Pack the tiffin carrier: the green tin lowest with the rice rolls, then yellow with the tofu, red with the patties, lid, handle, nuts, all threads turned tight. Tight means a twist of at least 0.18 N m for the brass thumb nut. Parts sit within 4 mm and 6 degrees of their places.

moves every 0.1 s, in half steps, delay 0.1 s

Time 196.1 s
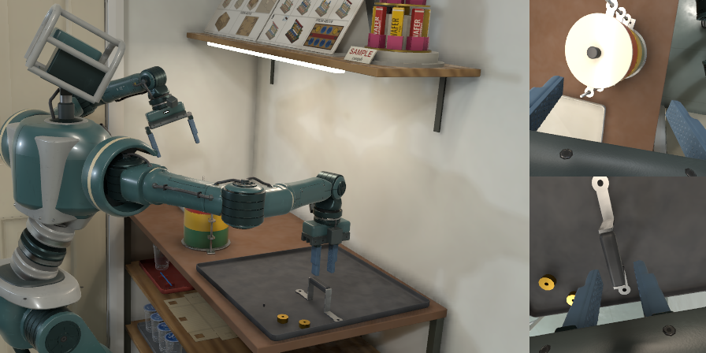C514 R545652627500600500587500550035e496594571 L442604728537593498409536481110e361578765

L480498479532558495500
L480498479533558498500e492490500
L478500480533558500500e492486498
L478500480533558500500
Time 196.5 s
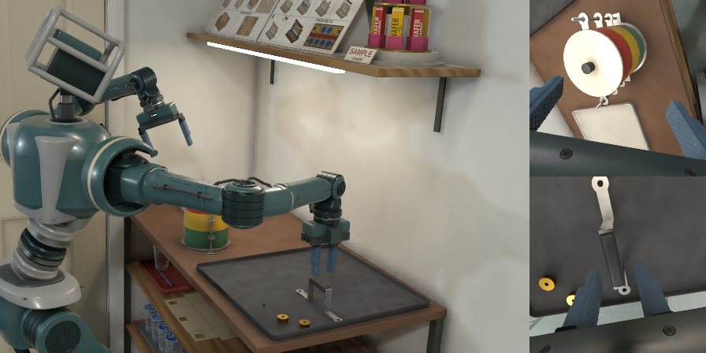C514 R545652627500600500587500550035e496594571 L437604723540592505412537530110e359576765

L476500482535558500500
L476500482535558500500
L476500482534558502500
L476500482536556505500
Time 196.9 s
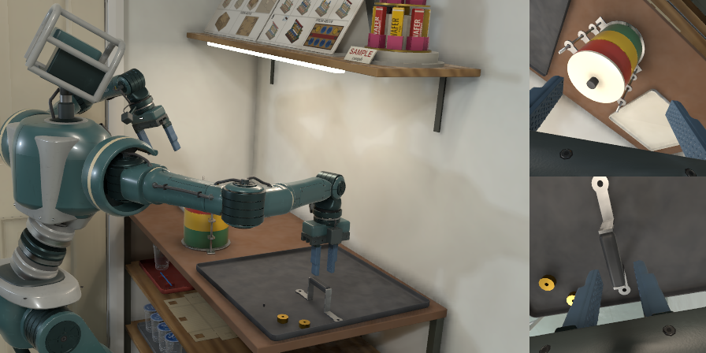C514 R545652627500600500587500550035e496594571 L432603720543590511435523572110e358575765

L477500484534550504500
L479500485528544505500
L484500490519532505500
L489500493514522503500
